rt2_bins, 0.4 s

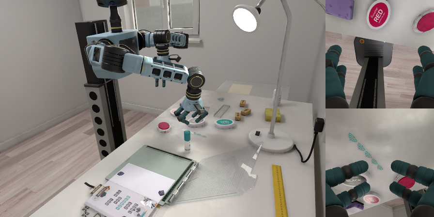R 527 -276 77, -14 17 -98, -78 -63 1, 28, tips 19 -22 109, 19 22 109, -19 22 109, -19 -22 109. L 341 -69 194, 0 0 -100, 0 -100 0, 112, tips 19 66 131, 19 -66 131, -19 -66 131, -19 66 131. Camera 740 -1108 535, -34 84 -41, 94 35 -6

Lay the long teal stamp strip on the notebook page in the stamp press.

0 141 140 110 132 132 185 191 128 128 128 128 128 128 128 128 128 128 128 128 128 128 128 128 128 128 0 128 128 128 128 128 128 128 128 128 128 128 128
